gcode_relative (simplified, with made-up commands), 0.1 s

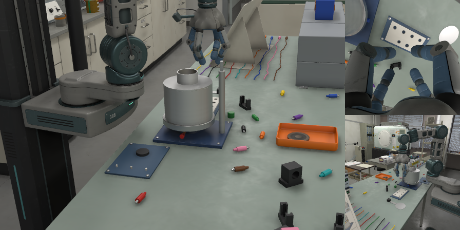R 401 219 175, 0 -1 -100, 19 98 -1, 47, tips 0 -30 158, 35 0 158, 0 36 158, -38 0 158. Base. Camera 904 -1099 567, -40 83 -39, 91 42 -4

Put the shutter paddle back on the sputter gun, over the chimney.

G91 G1 X-1.2 Y13.2 Z-10.6 A0.1 B0.0 C1.7 S39.2
M100 (thumb) 0.0 1.6 0.1
